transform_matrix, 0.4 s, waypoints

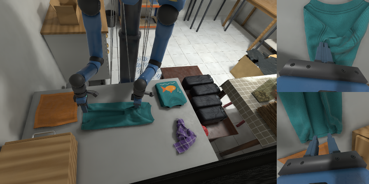R 472 -226 91, 23 6 -97, 95 18 24, 30. L 385 105 42, 6 1 -100, 100 -6 6, 2. Base. Camera 888 54 900, -59 5 -81, -5 99 10
right matrix: -0.189 0.954 0.232 0.472 0.982 0.179 0.062 -0.226 0.018 0.240 -0.971 0.091; gripper: 0.030
left matrix: 0.063 0.996 0.056 0.385 0.998 -0.063 0.009 0.105 0.013 0.056 -0.998 0.042; gripper: 0.002
base: 0.000 0.000 0.000

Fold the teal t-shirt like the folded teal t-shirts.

right matrix: -0.189 0.955 0.228 0.472 0.982 0.179 0.064 -0.226 0.020 0.236 -0.972 0.091; gripper: 0.029
left matrix: -0.211 0.970 0.117 0.370 0.977 0.214 -0.014 0.114 -0.038 0.111 -0.993 0.042; gripper: 0.000
